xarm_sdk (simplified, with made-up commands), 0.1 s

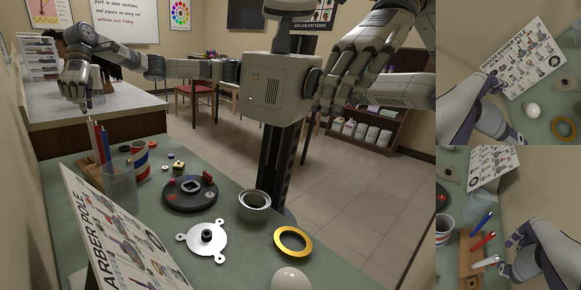R 686 -294 254, 0 0 -100, 64 77 0, 17, tips 15 25 124, 15 70 126, 6 44 74, -10 40 66, -22 39 60. L 520 360 383, 0 0 -100, -98 20 0, 96, tips 15 12 123, 21 -106 124, 4 -106 125, -13 -107 122, -28 -104 102. Base. Camera 932 446 470, -69 -58 -44, -66 75 5
right.set_servo_cartesian([686.5, -293.9, 254.1, 180.0, 0.0, 140.3])
right.set_gripper_position(147)
right.move_thumb(14.9, 25.2, 123.9)
right.move_index(15.2, 69.8, 125.7)
right.move_middle(6.4, 43.7, 74.2)
right.move_ring(-9.9, 40.3, 65.9)
right.move_little(-21.8, 39.3, 59.7)
left.set_servo_cartesian([520.5, 360.1, 383.1, -179.9, 0.0, -101.6])
left.set_gripper_position(850)
left.move_thumb(15.0, 12.0, 123.1)
left.move_index(21.1, -105.6, 124.2)
left.move_middle(4.0, -106.2, 125.3)
left.move_ring(-12.6, -106.9, 121.5)
left.move_little(-28.2, -104.4, 102.2)
base.move(0.0, 0.0, 0.0)

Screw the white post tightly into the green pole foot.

right.set_servo_cartesian([686.5, -293.9, 230.1, 180.0, 0.0, 140.3])
right.set_gripper_position(146)
right.move_thumb(14.8, 25.3, 123.9)
right.move_index(15.1, 69.7, 125.6)
right.move_middle(6.3, 43.7, 73.8)
right.move_ring(-10.0, 40.4, 65.8)
right.move_little(-21.6, 39.3, 59.8)
left.set_servo_cartesian([520.4, 359.8, 382.9, -179.9, 0.0, -101.6])
